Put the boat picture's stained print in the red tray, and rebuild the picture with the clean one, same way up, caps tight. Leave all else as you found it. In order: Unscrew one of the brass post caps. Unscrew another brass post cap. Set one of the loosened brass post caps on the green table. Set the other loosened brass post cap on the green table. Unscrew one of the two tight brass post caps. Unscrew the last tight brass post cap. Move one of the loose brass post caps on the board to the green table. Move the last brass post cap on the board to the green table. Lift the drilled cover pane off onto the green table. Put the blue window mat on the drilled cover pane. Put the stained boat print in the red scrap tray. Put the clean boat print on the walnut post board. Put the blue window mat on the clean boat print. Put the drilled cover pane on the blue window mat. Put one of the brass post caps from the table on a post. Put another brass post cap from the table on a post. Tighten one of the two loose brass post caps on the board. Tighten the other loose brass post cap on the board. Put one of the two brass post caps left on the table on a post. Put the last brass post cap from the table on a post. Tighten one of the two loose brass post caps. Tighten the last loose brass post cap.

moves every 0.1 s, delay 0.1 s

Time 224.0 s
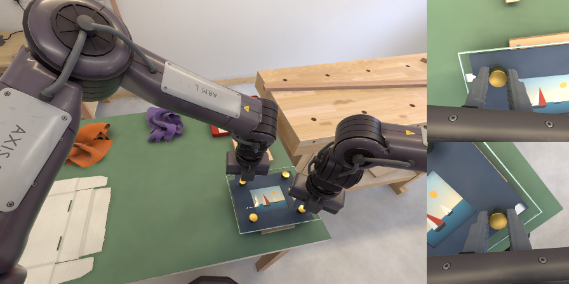C550 R563638307500600500584500446022e622543274 L523638328499600500599501487021e464526307 E502550

R498499499500559500500 L500499498499559500500e502502500
R497499499500560500500 L500499498499559500500e503500499
R497499499500560500500 L500499498500560500500e502501500
R497499499501559500500 L500499498500560499500e501501500
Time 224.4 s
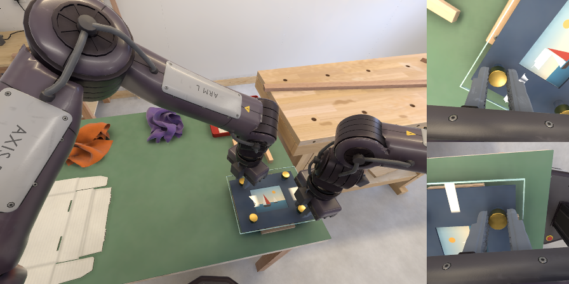C550 R563638307500600500510500401022e622544273 L523638328499600500553500415021e464525307 E502550

R497499500501559500500 L500499498499559499500e501502500
R497499500501559501500 L500499498499559500500e502502500
R497499500501559501500 L500499498499559500500e501503501
R498499500501559500500 L500499498499559500500e501503501
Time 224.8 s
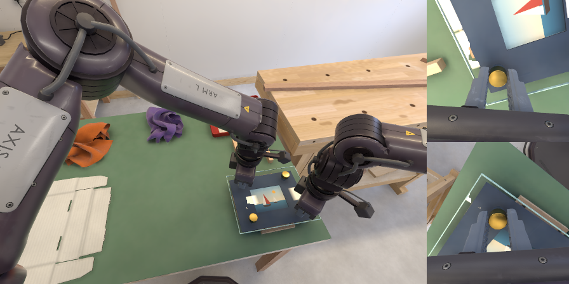C550 R563638307501600500429500430022e623546273 L523638328499600500466500406021e464525307 E502550

R498499500501556500510 L500499498499556500510
R498499500501535500509 L500499498499535500500
R498499500501512500500 L500499498499512500500
hold
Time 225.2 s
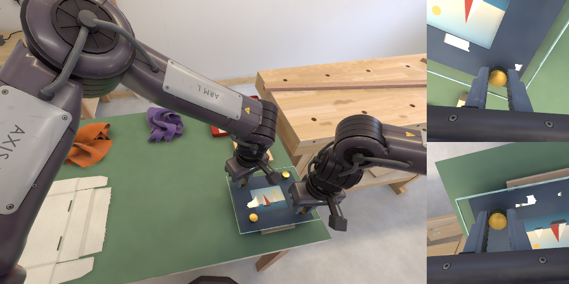C550 R563638307500600500400500496022e623547273 L523638328500600500411500454021e465524306 E502550

hold
hold
R500500499500496500500 L499500499500495500500
R499499499500475500500e498496502 L499500500500475500500
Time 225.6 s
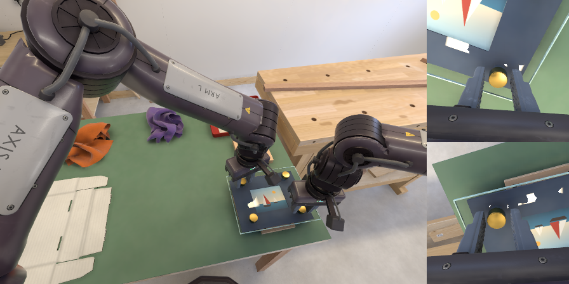C550 R563638307500600500400500498031e623547273 L524638328500600500411500455031e465524306 E502550

R499499499500453500500 L498499500500453500500
R499499500500443500500 L498499499500443500500
R499499499500441500500e499497501 L499499499501441500500
R499499499500441500500 L499499499501441500500
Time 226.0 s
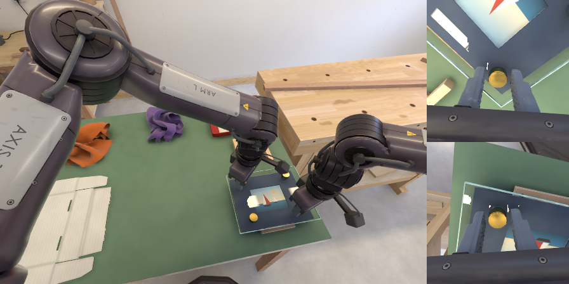C550 R563638307500600500418500443031e623546273 L523638328500600499451499413031e462529309 E502550

R499499499500441500500 L499499499500441500500
R499500498500440499500e497496504 L499500499500440500500
R499499499500440499500 L499500499500440500500
R499499499500441500500 L499499499500441500500
